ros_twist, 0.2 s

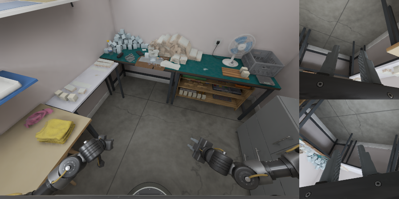R 391 -249 958, 67 22 -71, -71 47 -52, 32. L 403 252 961, 54 4 -84, 1 100 6, 36. Base. Head 0 48. Camera 129 0 1637, 67 0 -74, 0 -100 0

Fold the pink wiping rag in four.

right_twist: {linear: {x: 0.000, y: 0.000, z: 0.000}, angular: {x: 0.00, y: 0.00, z: 0.00}}
right_gripper: {position: 0.032}
left_twist: {linear: {x: 0.000, y: 0.000, z: 0.000}, angular: {x: 0.00, y: 0.00, z: 0.00}}
left_gripper: {position: 0.036}
cmd_vel: {linear: {x: 0.000, y: 0.000}, angular: {z: 0.66}}
head: {pan: 0.00, tilt: 0.00}
